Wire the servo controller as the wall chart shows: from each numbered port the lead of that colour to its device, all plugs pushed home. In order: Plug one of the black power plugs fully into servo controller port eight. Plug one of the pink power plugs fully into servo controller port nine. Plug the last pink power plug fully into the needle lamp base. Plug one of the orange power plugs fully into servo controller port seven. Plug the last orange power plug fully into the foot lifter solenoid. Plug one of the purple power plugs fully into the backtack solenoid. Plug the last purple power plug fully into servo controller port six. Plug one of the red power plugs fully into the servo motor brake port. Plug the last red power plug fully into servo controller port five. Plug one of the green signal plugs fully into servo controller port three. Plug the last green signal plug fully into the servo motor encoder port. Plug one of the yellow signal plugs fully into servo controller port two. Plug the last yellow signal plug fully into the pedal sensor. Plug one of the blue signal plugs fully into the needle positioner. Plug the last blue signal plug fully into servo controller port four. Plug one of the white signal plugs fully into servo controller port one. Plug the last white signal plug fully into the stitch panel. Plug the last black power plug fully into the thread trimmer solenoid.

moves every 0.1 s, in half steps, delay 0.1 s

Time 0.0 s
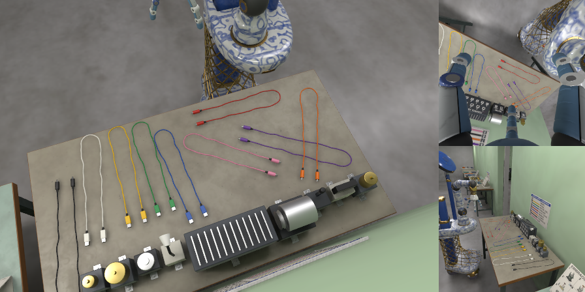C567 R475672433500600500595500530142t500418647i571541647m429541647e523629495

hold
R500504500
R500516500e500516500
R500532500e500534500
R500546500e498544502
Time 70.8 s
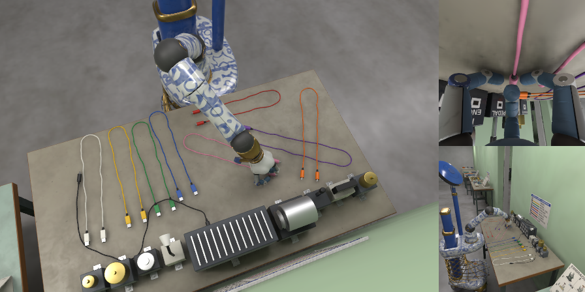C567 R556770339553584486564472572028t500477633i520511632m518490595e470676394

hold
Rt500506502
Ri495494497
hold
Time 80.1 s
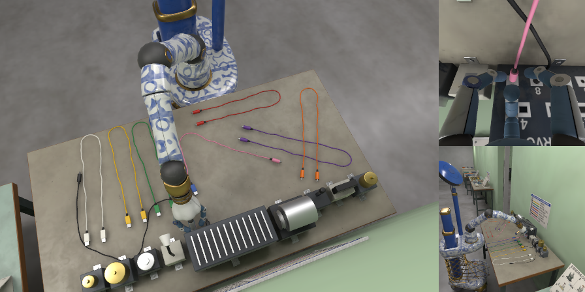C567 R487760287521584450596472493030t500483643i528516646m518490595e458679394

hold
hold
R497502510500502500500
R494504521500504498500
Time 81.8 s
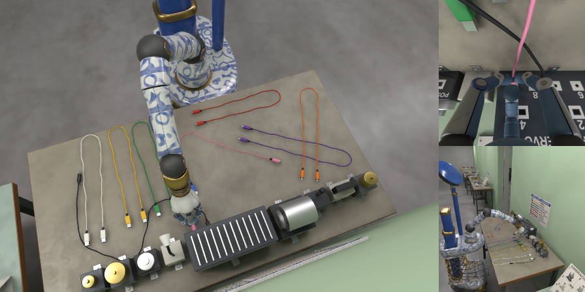C567 R485761292519584449595472490011t500493643i510507646m518490595e458676398

Rt500511491
Rt500514490
Rt500516488
hold
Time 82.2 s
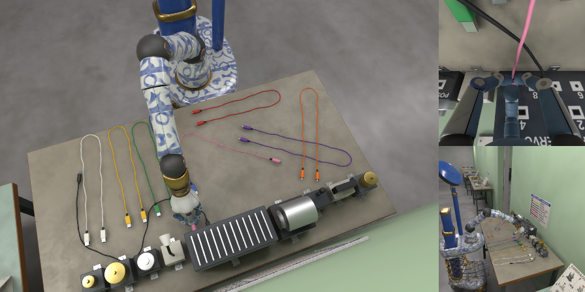C567 R485761293519584449595472490010t500493641i508507645m518490595e458676398

hold
R502496494
R503496490
R505496488
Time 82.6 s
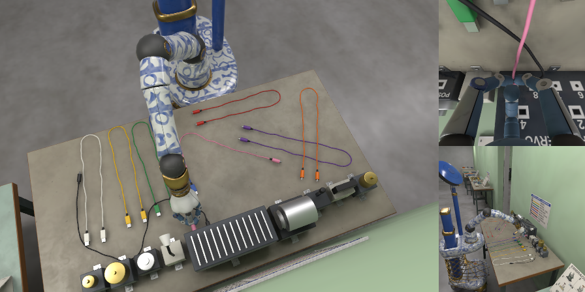C567 R484761292519584450595472490009t500494640i507508645m518490595e458676398

R509498485
R511498483498500498500
R513498481t500502502
R509500485t500506499
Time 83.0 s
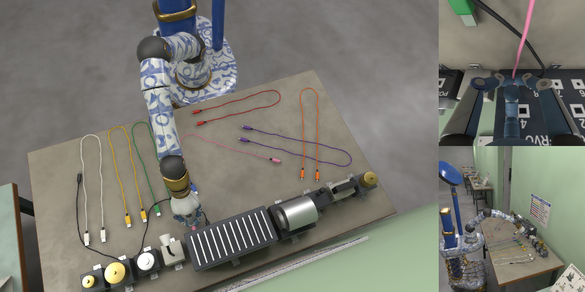C567 R485761291519584450595472489009t500494640i508508645m518490595e458677397

R509498485t500511495
R507502487t500519488
Rt500521486
Rt500523485
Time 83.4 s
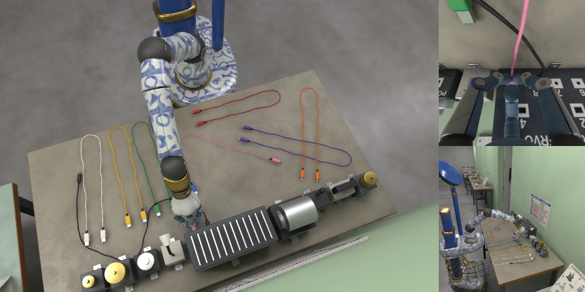C567 R486760291519584450595472489010t500491643i508505644m518490595e458677396

hold
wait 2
Rt500493500i496497496
Rt500483499i512506498
Rt500481500i512506498
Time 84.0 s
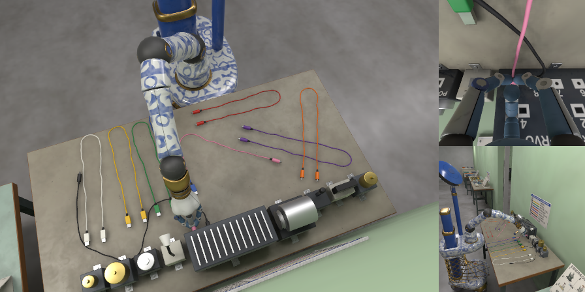C567 R485760291519584450595472489010t500492643i508506644m518490595e458677396

Rt500482499i511508498
Rt500495498i518510502
Rt500504499i512507504
Rt500508500i507504504
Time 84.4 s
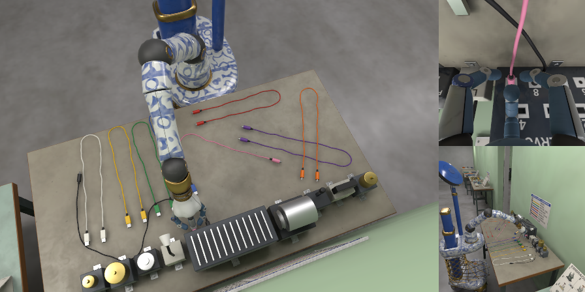C567 R487761289520584449595471490035t500471642i523514642m518490595e459678395

Rt500506500i502501503
Rt500503500i501500502
hold
Rt500501500
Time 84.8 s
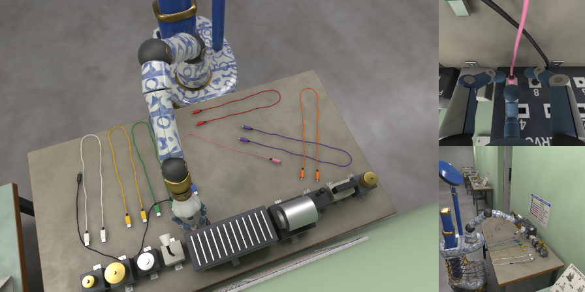C567 R486761289520584449595471490033t500479642i528517647m518490595e459678396

hold
R500498500
R498492504
R497482510
R492468521i501500500
R488456531
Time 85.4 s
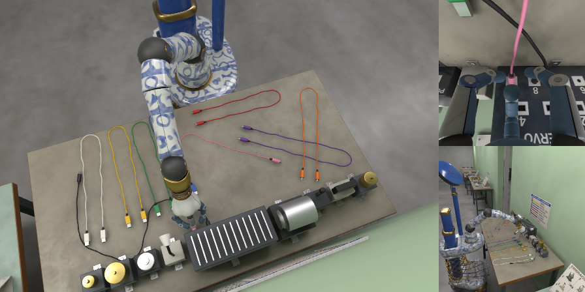C567 R486759290520584449595471490033t500480642i529517647m518490595e458676397

R482450548
R478452560
R478462560
R482476552
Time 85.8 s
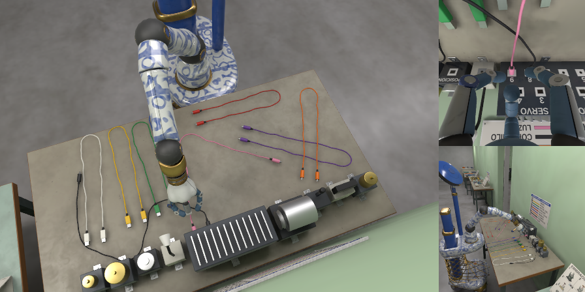C567 R483750298520584449595471490034t500480642i529517647m518490595e457668407

R487488537
R492496523
hold
R498500502
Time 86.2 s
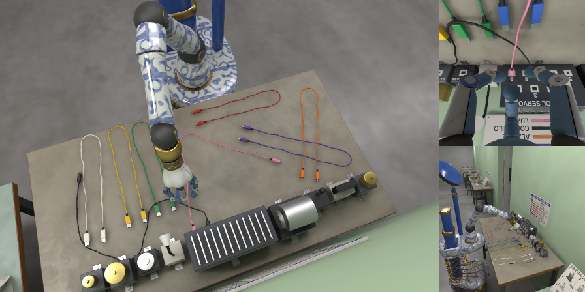C567 R480745308520583449595471490034t500480642i529517647m518490595e457664416

hold
R500500500
R502500502t500502496i488493489m491505517
R513498517500494500500t500497491i491494486m464521536
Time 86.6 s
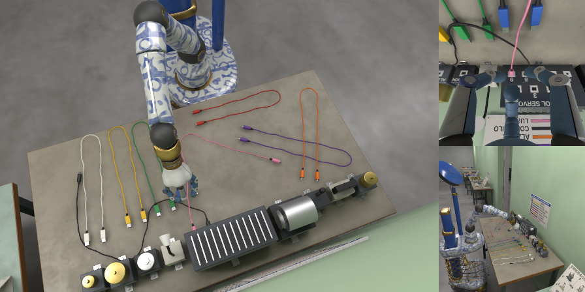C567 R479746308520584449595471490034t500480642i529517647m518490595e456664416

R529494534500488500500
R552496546500480500500i500500495m472516520
R574504551500472500500
R584508552500468500500
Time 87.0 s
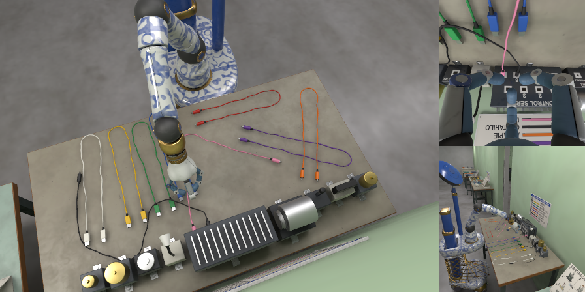C567 R486745314524584450596471498026t500477633i520511633m485508630e457662420

R584510550502468500500
R586512550502468500500
R588514548500468500500
R588514548500468500500
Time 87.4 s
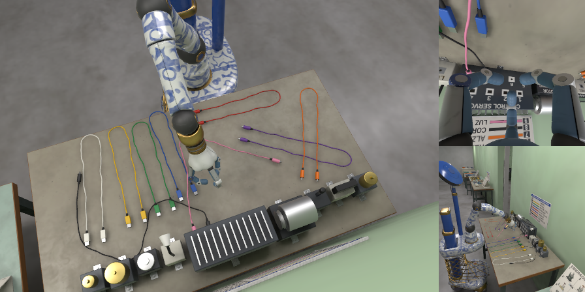C567 R504747325534584457594472520030t500477633i520511633m480511633e459660422

R586514546502468500500
R588516544502468500500
R585518542500470498500
R588518544500470498500
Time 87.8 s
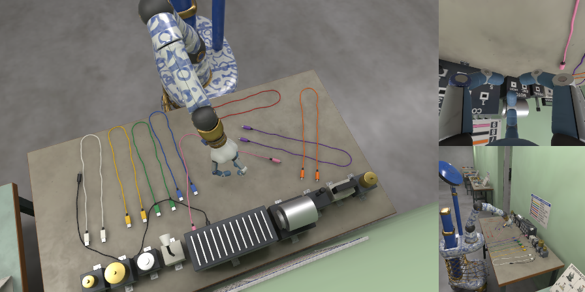C567 R523750336542584466587472541030t500477633i520511633m480511633e460661420

R587520542500470500500
R587524540500470500500
R585526540500470498500
R585530536500472498500
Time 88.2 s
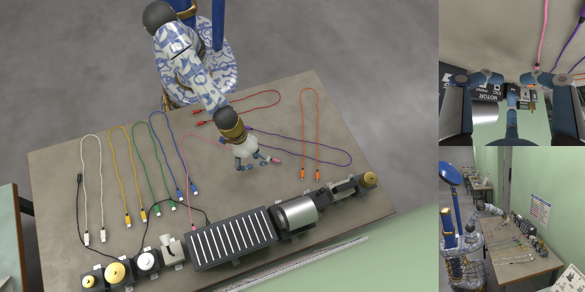C567 R540754344548584475577473557030t500477633i520511633m480511633e463663413

R581534532500476500500
R560532522500484500500
R535526511500490500500
R514514503
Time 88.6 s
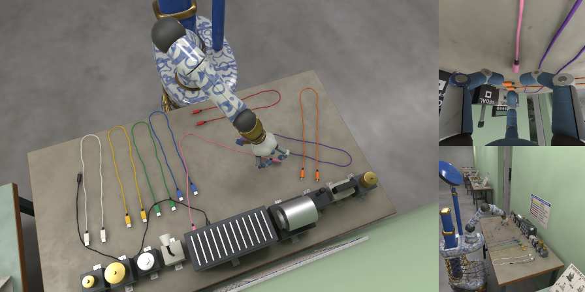C567 R558762352552584485564472571030t500477633i520511633m480511633e469668404

hold
R500500500
hold
Rm510494503
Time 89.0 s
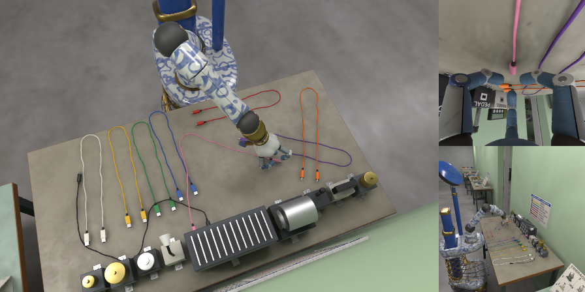C567 R560764352553584486563472573030t500477633i520511633m480511633e471669403

Rm511494503
Rm519489485
Rm519489483
Rm517490482
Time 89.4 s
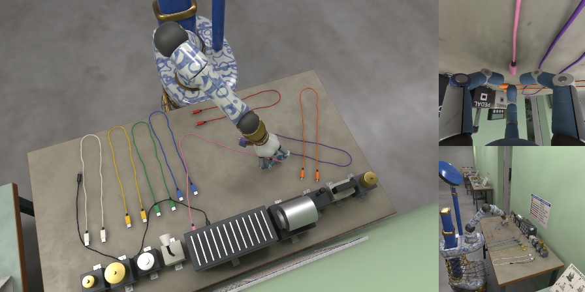C567 R560764352553584486563472572018t500477633i520511633m496502627e471669402

Rm514492480
Rm512493479
Rm510495481
hold
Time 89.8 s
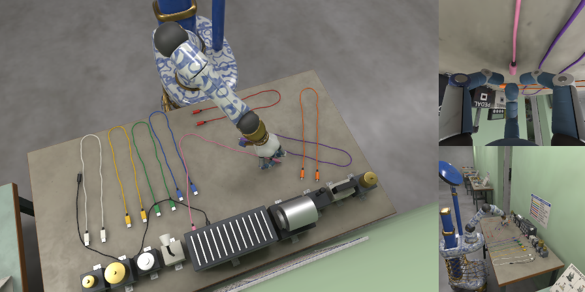C567 R560764352553584486563472572024t500477633i520511633m512493606e471669403

hold
Rm501499498
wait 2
R502506500
R504514500500498500500
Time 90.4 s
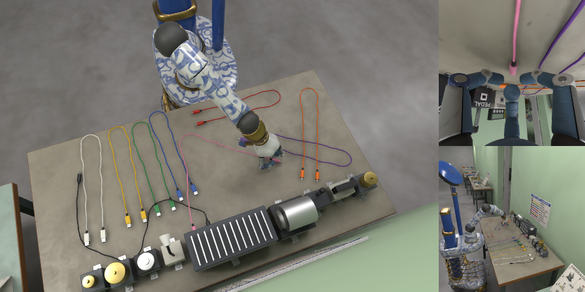C567 R560764352553584486563472572028t500477633i520511633m518490595e471669403

R504520500
R504524500
R502522500
R500518500
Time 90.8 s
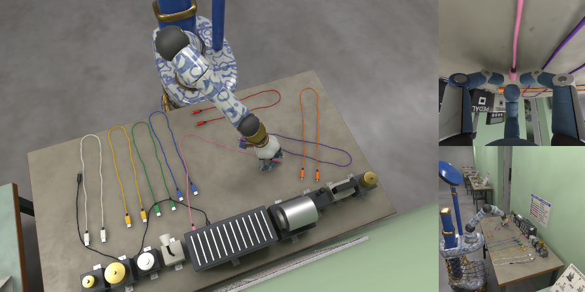C567 R561768352553584487562472573028t500477633i520511633m518490595e472671400

R500510500
hold
hold
Rt500511507i489493503
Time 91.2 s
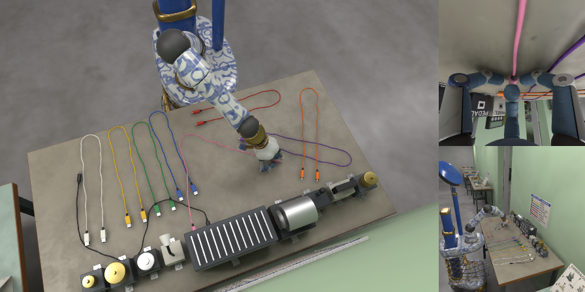C567 R561770352553584487562472573028t500477632i519512632m518490595e472672399

Rt500516507
Rt500512506i492495503
Ri494495499
Ri494492497
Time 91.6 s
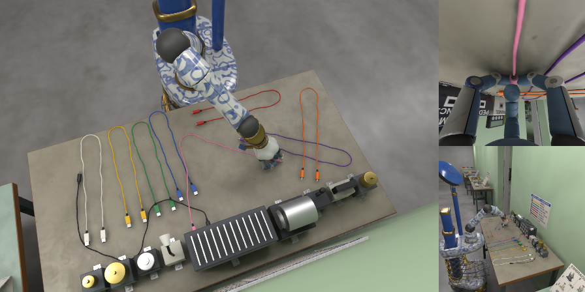C567 R561770352553584486563473573016t500490640i513511638m518490595e472671399

Ri494491496
hold
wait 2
Rt500515499i487489497
Rt500516498i486489495
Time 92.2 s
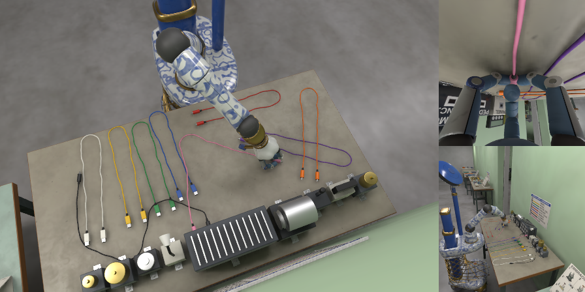C567 R561770352553584486563473573016t500490640i513510638m518490595e472671399

Ri486487494
Rt500510496i486482490
hold
hold
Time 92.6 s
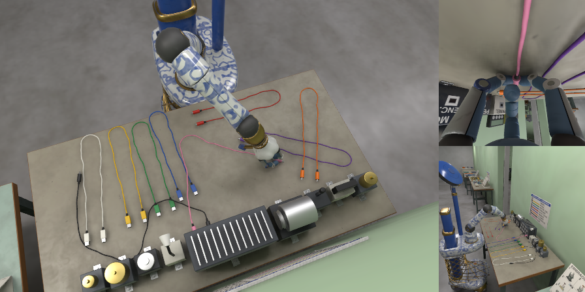C567 R560769352553584486563473573014t500495643i511515642m518490595e472671399

Ri487481490
hold
hold
R502498502
R496488504
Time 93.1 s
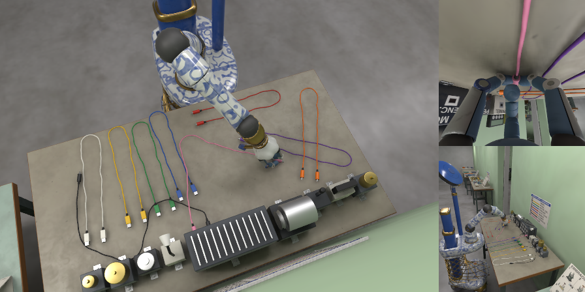C567 R561769352553584486563473573014t500495643i511515642m518490595e472671399

R481474507
R467460509t500512493
R472442504500502500500i489484491
R484426495500506500500
